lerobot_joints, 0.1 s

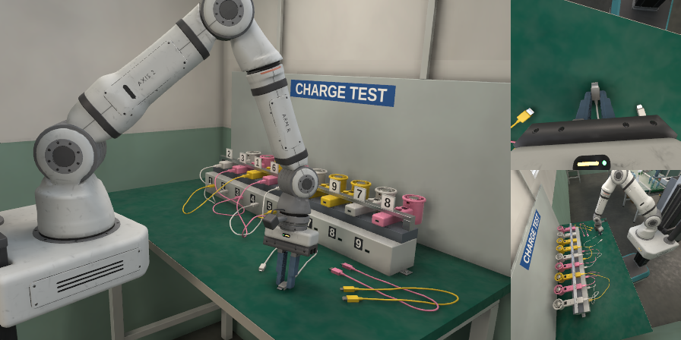R joints 39 43 118 -16 26 146, 382 -292 13, -16 -3 -99, -17 99 0, 15. Torso joints 533. Base. Camera -308 -822 472, 72 66 -23, 68 -73 2
{"j1.pos": 38.6, "j2.pos": 42.9, "j3.pos": 117.9, "j4.pos": -16.0, "j5.pos": 26.3, "j6.pos": 146.4, "grip.pos": 13, "t1.pos": 533.4, "forward.pos": 0.0, "left.pos": 0.0, "turn_left.pos": 0.0}

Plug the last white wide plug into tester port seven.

{"j1.pos": 38.4, "j2.pos": 42.2, "j3.pos": 118.2, "j4.pos": -17.1, "j5.pos": 26.8, "j6.pos": 146.7, "grip.pos": 0, "t1.pos": 533.3, "forward.pos": 0.1, "left.pos": 0.0, "turn_left.pos": 0.0}
